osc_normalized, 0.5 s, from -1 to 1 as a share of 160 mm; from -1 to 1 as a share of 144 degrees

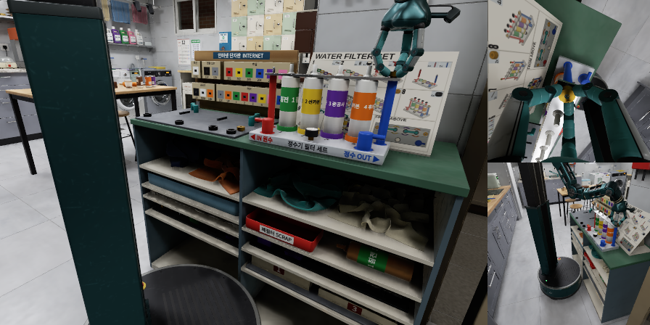R 555 -134 972, -1 0 -100, -92 -38 1, 19, tips 0 -20 150, 14 8 151, -15 9 150. Base. Camera -57 -603 983, 39 85 -35, 91 -41 2

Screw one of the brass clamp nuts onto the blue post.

[0.001, 0.000, 0.000, -0.001, -0.001, 0.205, 0.58, 0.000, 0.000, 0.000, 0.000, 0.000, 0.000, 0.000, 0.000, 0.000, 0.000, 0.000, 0.000]
